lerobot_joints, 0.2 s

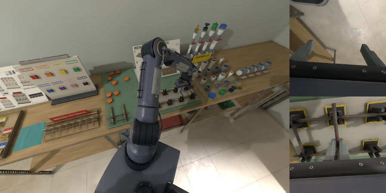R joints 68 38 -54 87 45 56 -83, -35 -665 79, 0 0 -100, 75 66 0, 7. L joints 14 -5 -4 113 -21 67 -11, 315 363 264, 0 0 -100, 0 100 0, 110. Torso joints 521. Base. Head -66 54. Camera 0 -68 745, 24 -53 -81, -91 -41 0
{"right_j1.pos": 67.8, "right_j2.pos": 37.6, "right_j3.pos": -53.6, "right_j4.pos": 86.9, "right_j5.pos": 45.3, "right_j6.pos": 55.5, "right_j7.pos": -83.5, "right_grip.pos": 6, "left_j1.pos": 14.4, "left_j2.pos": -4.6, "left_j3.pos": -4.0, "left_j4.pos": 113.0, "left_j5.pos": -21.1, "left_j6.pos": 66.5, "left_j7.pos": -10.7, "left_grip.pos": 100, "t1.pos": 521.2, "forward.pos": 0.0, "left.pos": 0.0, "turn_left.pos": 0.0, "pan.pos": -65.8, "tilt.pos": 54.4}

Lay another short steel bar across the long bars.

{"right_j1.pos": 67.8, "right_j2.pos": 37.7, "right_j3.pos": -53.6, "right_j4.pos": 86.9, "right_j5.pos": 45.3, "right_j6.pos": 55.6, "right_j7.pos": -83.3, "right_grip.pos": 0, "left_j1.pos": 14.4, "left_j2.pos": -4.6, "left_j3.pos": -4.0, "left_j4.pos": 113.1, "left_j5.pos": -21.1, "left_j6.pos": 66.5, "left_j7.pos": -10.7, "left_grip.pos": 100, "t1.pos": 521.2, "forward.pos": 0.0, "left.pos": 0.1, "turn_left.pos": 0.0, "pan.pos": -65.7, "tilt.pos": 54.4}
